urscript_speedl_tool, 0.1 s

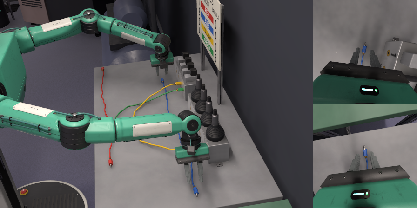R 54 975 963, 5 94 -33, -99 -1 -15, 31. L -52 974 1736, -6 94 34, 99 1 15, 32. Base. Camera 1035, -5 56 83, 100 8 0

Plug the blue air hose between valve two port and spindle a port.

speedl(in_tool([-0.028, -0.005, 0.102, 0.00, 0.00, 0.00]), a=5) # right
rq_move(182) # right
speedl(in_tool([-0.037, 0.006, 0.104, -0.03, -0.08, 0.03]), a=5) # left
rq_move(182) # left
set_base([0.000, 0.000, 0.00])
